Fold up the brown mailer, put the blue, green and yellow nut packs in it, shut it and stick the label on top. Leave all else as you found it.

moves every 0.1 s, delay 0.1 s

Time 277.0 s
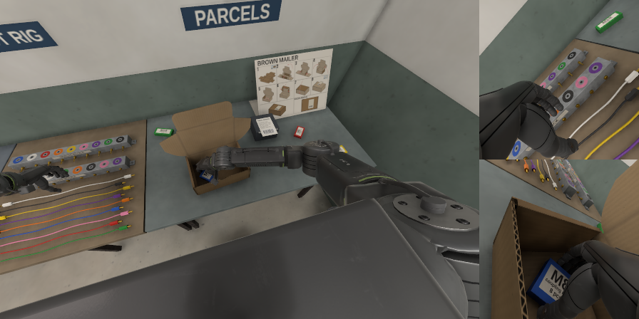C558 R466660331500600500409500542068t512500605i517580605m503580605r490580603l476579590e559598311 L341633310500600500517500401044t513489605i518432605m503432605r490432602l477429592e373561224 E484558

Ri500506499m500507500r500507499
hold
Rl500503498
Rr500501500
hold
R501490499
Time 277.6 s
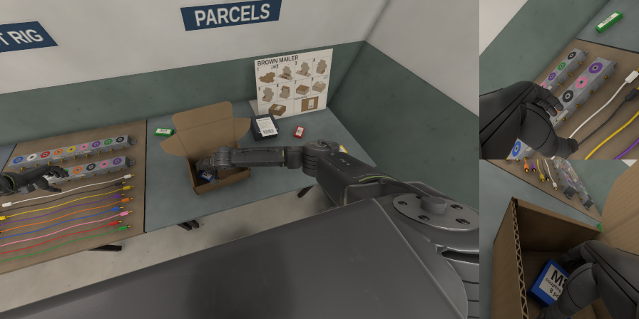C558 R466660331500600500409500542081t513489603i518588605m503589605r489590602l477585587e559598311 L341633310500600500517500401044t513489605i518432605m503432605r490432602l477429592e373561224 E484558

R501473499
R501458499
R502449500
R506448500
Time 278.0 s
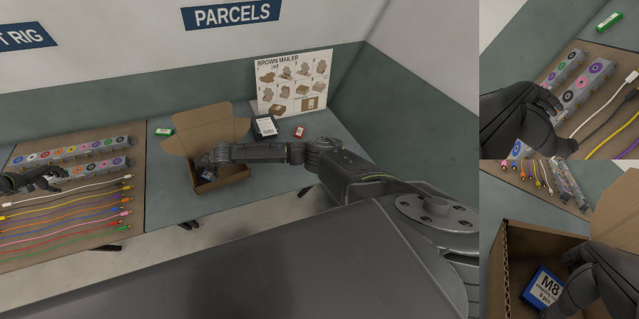C558 R466649331500600500409500542081t513489603i518588605m503589605r489590602l477585587e561594314 L341633310500600500517500401044t513489605i518432605m503432605r490432602l477429592e373561224 E484558

R513451502e514476513
R526461505
R541476509
R554489512
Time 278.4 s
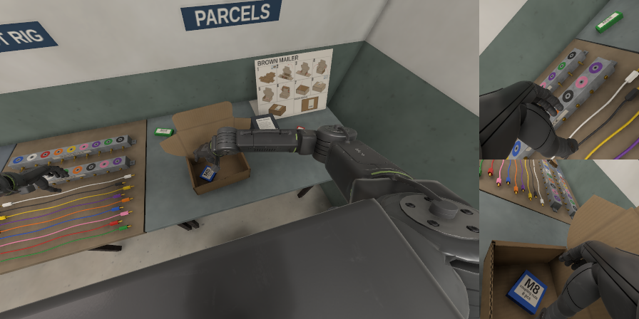C558 R471636332500600500409500542081t513489603i518588605m503589605r489590602l477585587e566588316 L341634310500600500517500401044t513489605i518432605m503432605r490432602l477429592e373561224 E484558

R561497514
R563499514
R563500514
R552500511
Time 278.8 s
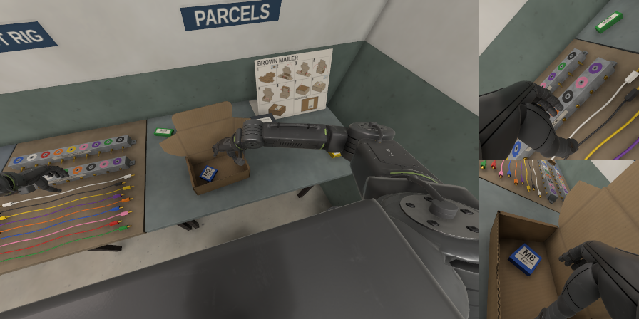C558 R490635336500600500409500542081t513489603i518588605m503589605r489590602l477585587e583583313 L341633310500600500517500401044t513489605i518432605m503432605r490432602l477429592e373561224 E484558

R532500506
R514500502
hold
hold
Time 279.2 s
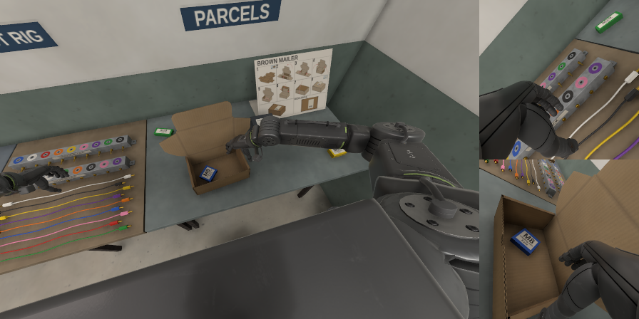C558 R501635339500600500409500542081t513489603i518588605m503589605r489590602l477585587e593579309 L341633310500600500517500401044t513489605i518432605m503432605r490432602l477429592e373561225 E484558

hold
hold
B505494493
B514484481
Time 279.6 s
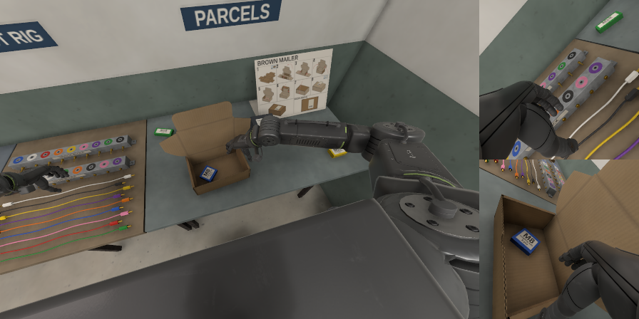C558 R501635339500600500409500542081t513489603i518588605m503589605r489590602l477585587e593578309 L341634310500600500517500401044t513489605i518432605m503432605r490432602l477429592e373561224 E484558

B524472468
B532463458
B537457451
B539454447
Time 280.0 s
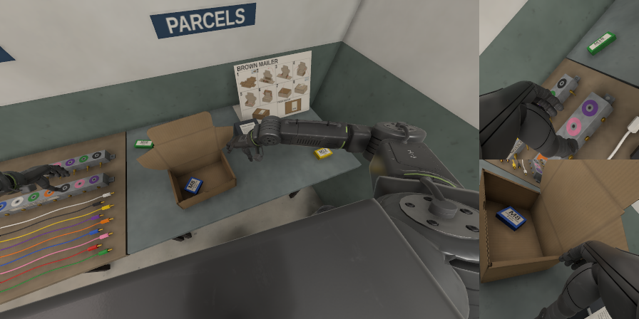C558 R502635339500600500409500542081t513489603i518588605m503589605r489590602l477585587e591578309 L342634311500600500517500401044t513489605i518432605m503432605r490432602l477429592e372561221 E484558

B538455448
R500497495 B534460454
B528468463
B519478474
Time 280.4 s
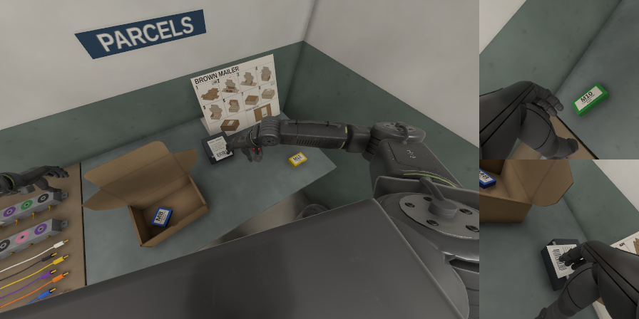C558 R501635338500600499409500542081t513489603i518588605m503589605r489590602l477585587e592578307 L340633309500600500517500401044t513489605i518432605m503432605r490432602l477429592e372561222 E484558

B509489487
hold
hold
hold
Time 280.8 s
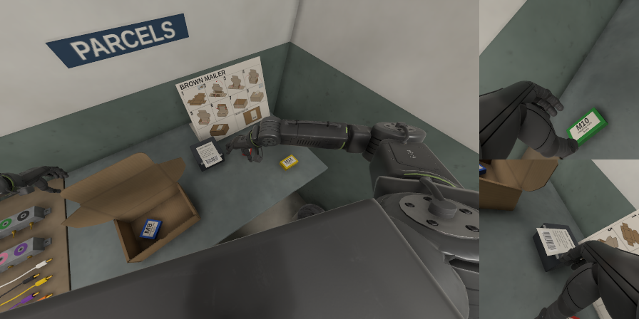C558 R501635338500600500409500542081t513489603i518588605m503589605r489590602l477585587e593578308 L340633309500600500517500401044t513489605i518432605m503432605r490432602l477429592e372561223 E484558

hold
hold
hold
hold
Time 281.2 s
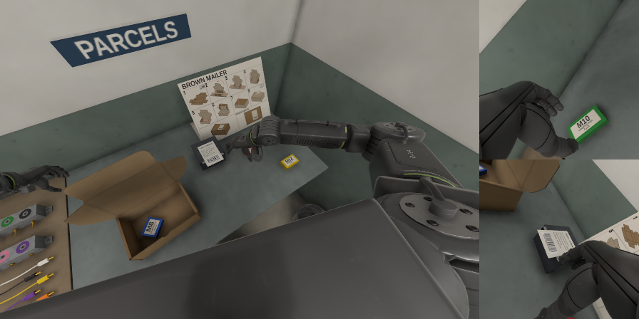C558 R501635338500600500409500542081t513489603i518588605m503589605r489590602l477585587e593578308 L341634310500600500517500401044t513489605i518432605m503432605r490432602l477429592e373561224 E484558

hold
hold
hold
hold
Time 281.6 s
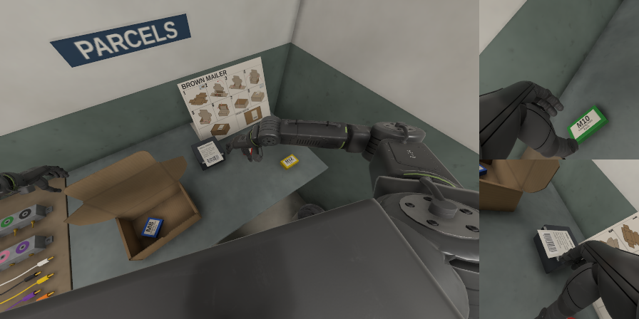C558 R501635339500600500409500542081t513489603i518588605m503589605r489590602l477585587e593578309 L341634310500600500517500401044t513489605i518432605m503432605r490432602l477429592e373561225 E484558

hold
R524499502500506500500t499504501i500498501m500496500r500496500l499500500
R546499504500512500500t499509502m500499500
R564499506500517500500t500503501m500499500r500498500
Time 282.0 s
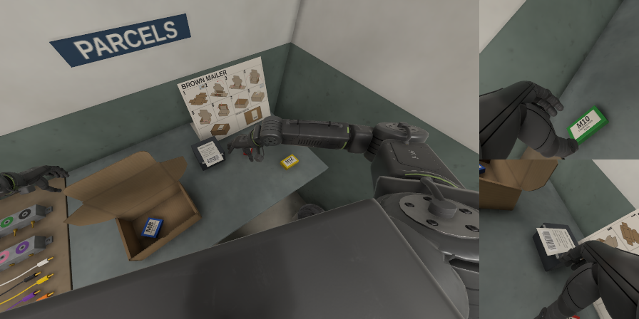C558 R505635339500600500410501544081t513491604i517587605m503588605r490587602l477584588e595578308 L341634310500600500517500401044t513489605i518432605m503432605r490432602l477429592e373561224 E484558

R569499507500519500500m500498500
R570499507500519500500t500498500m500498500
R569499508500519500500
R569499508500519500500r500499500
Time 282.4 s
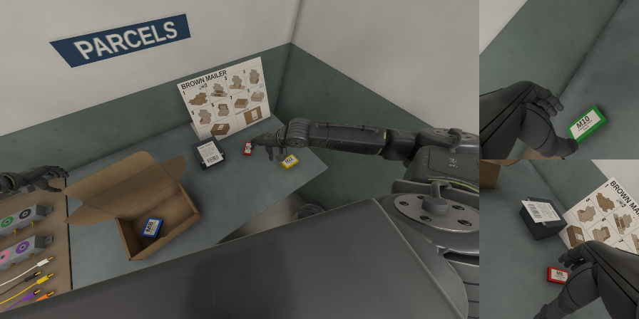C558 R527634341500600500422500563081t513493604i517586605m503586605r489587602l477583588e608571297 L341633310500600500517500401044t513489605i518432605m503432605r490432602l477429592e372561225 E484558

R568500508500519500500
R567503507500519500500
R563509506500517499500
R547523505500513499500
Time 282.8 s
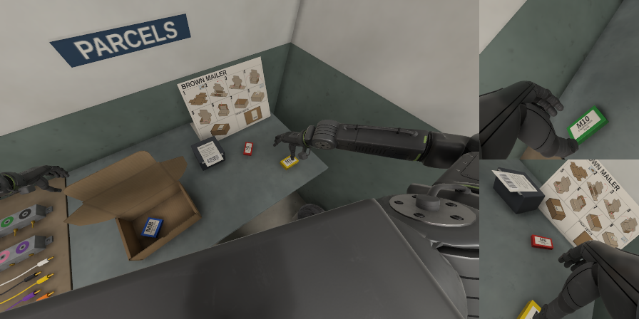C558 R552635344499600500440500580080t513493604i517586605m503586605r490586602l477583588e620560284 L341633310500600500517500401044t513489605i518432605m503432605r490432602l477429592e373562225 E484558

R528536503
R512532501
R504519499500501500500
hold
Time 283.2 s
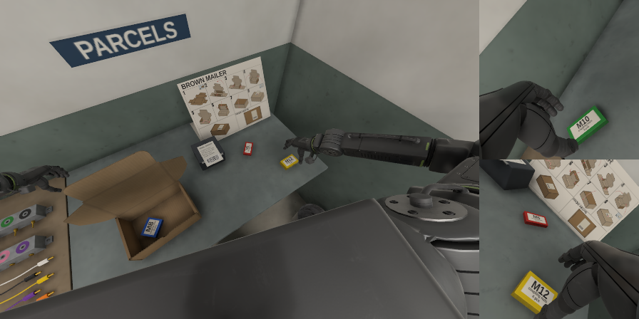C558 R559645345500600499445500583080t513493604i517586605m503586605r490586602l477583588e619561283 L341633310500600500517500401044t513489605i518432605m503432605r490432602l477429592e372562225 E484558

hold
hold
hold
hold
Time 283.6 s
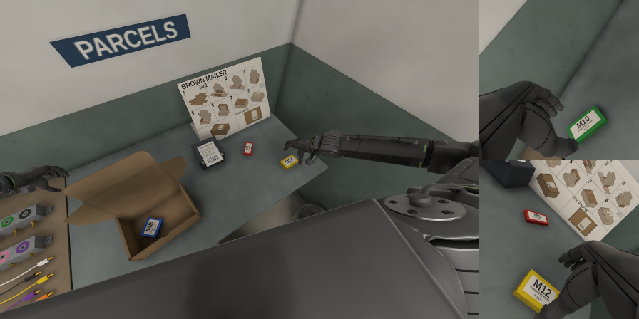C558 R559646345500600500445500584080t513493604i517586605m503586605r490586602l477583588e619562284 L341633310500600500517500401044t513489605i518432605m503432605r490432602l477429592e373562225 E484558

hold
R500499500
R500499500
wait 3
R500512501t500505500i500496500m500495500r500495500l500495502
R500524502
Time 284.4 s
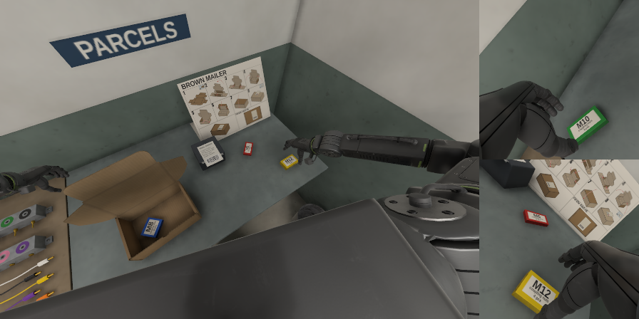C558 R559646345500600500445500584080t513493604i517585605m503586605r490586602l477583588e619562284 L341633310500600500517500401044t513489605i518432605m503432605r490432602l477429592e373562225 E484558

R500531501t500505500i500496500m500495500r500495500l500495502
R500530500t500504500i500496500m500495500r500495500l500495501
R501528499t500505500i500496500m500495500r500495500l500495500e492515507
R501526499i500496500m500495500r500495500l500497500
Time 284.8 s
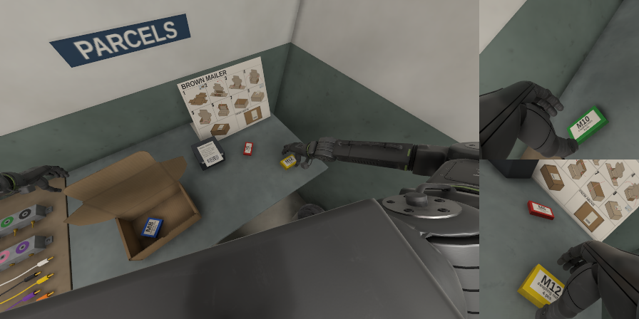C558 R559657346500600499445500584065t513501605i517578606m503578605r490578602l478571593e616568286 L341633310500600500517500401044t513489605i518432605m503432605r490432602l477429592e373562225 E484558

R501518499t500504500i500496500m500495500r500495500l499500499
Rt500505500i500496500m500495500r500495500l499502498
Ri500496500m500495500r500495500
R500500499t500504500i500496500m500495500r500495500
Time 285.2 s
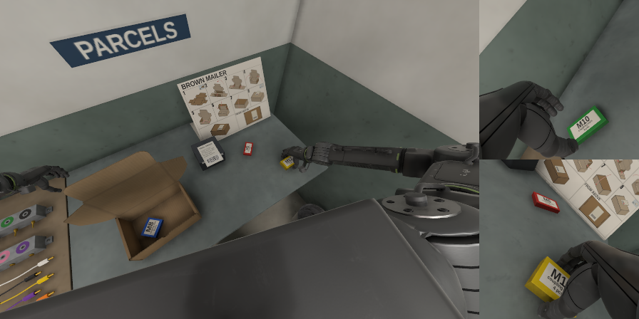C558 R559661346500600499445500584054t513506605i517574606m503572605r490571602l477569592e615571287 L341634310500600500517500401044t513489605i518432605m503432605r490432602l477429592e373562225 E484558

Rt500504500i500496500m500495500r500495500l500498499
Rt500504500i500496500m500495500r500495500l500495500
Rt500504500i500496500m500495500r500495500l500494500
Rt500504500i500496500m500500499r500501500l500494500
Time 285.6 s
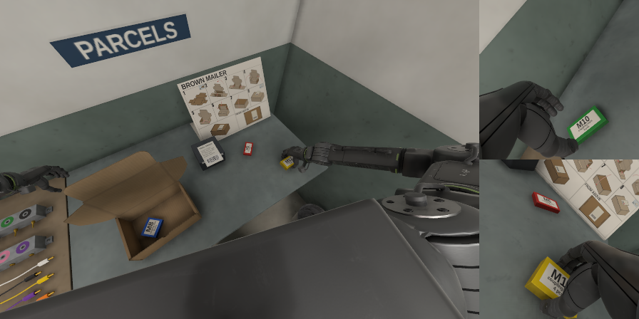C558 R559661346500600500445500584046t513510605i517569606m503567606r490567602l477567591e615571287 L341634310500600500517500401044t513489605i518432605m503432605r490432602l477429592e373562225 E484558

Rt500499500i500495500m500501500r500502500l500494500
Ri500495500l500494500
Rt500504500i500498500m500499500r500499500l500501500
Rt500514498i500496499m500496499l500503500
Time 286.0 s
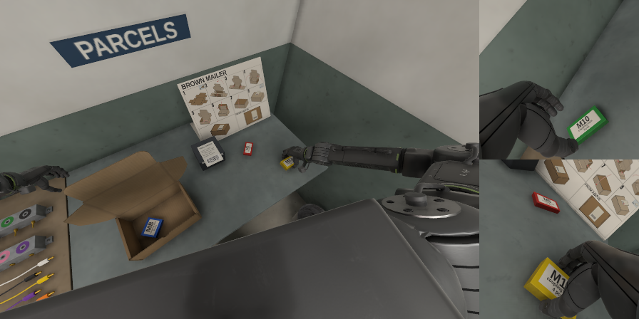C558 R559661346500600500445500584045t513509605i517565606m503567605r490568602l477560591e615571287 L341634310500600500517500401044t513489605i518432605m503432605r490432602l477429592e373562225 E484558

Rt501523496i500492498m500494498r500498500l500504500
Rt501523496i500490498m500495499r500497500l500501500
R500496499t501522496i500487498m500493499l500498500
R500490499t501521496
R500478499501499500500r500497499l500497500
